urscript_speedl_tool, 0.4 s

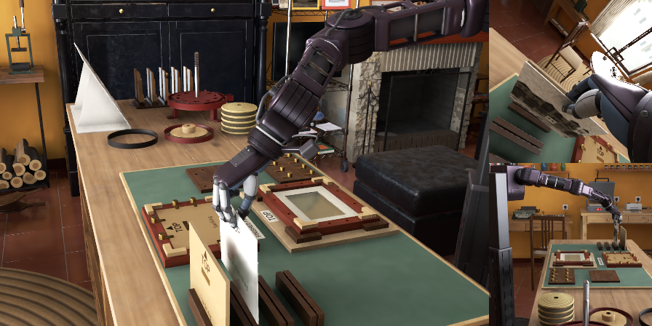R -7 376 747, 0 100 0, -94 0 -35, 0, tips 13 35 104, 20 45 105, 7 44 105, -8 35 47, -18 35 43. Base. Camera 568, 1 35 94, 100 -2 0

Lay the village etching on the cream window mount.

speedl(in_tool([-0.006, 0.000, 0.000, 0.00, 0.00, 0.00]), a=5)
rq_move(255)
set_thumb([0.000, 0.000, 0.000])
set_index([0.000, 0.000, 0.000])
set_middle([0.000, 0.000, 0.000])
set_ring([0.000, 0.000, 0.000])
set_little([0.000, 0.000, 0.000])
set_base([-0.170, -0.146, 0.011])
